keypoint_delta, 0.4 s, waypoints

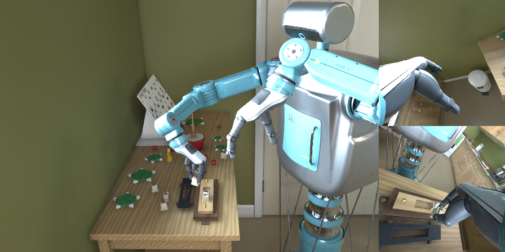R -18 631 1030, -4 100 3, 84 5 -54, 8, tips 15 28 124, 16 58 126, 7 45 63. L 126 355 709, 0 100 0, 92 0 40, 96, tips 15 12 123, 21 -106 124, 4 -106 125. Base. Camera 729, -3 38 92, 100 7 0

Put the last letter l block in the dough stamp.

R527500502495500491486500511t502514496i502486495m500500500 L500500500 B500500500
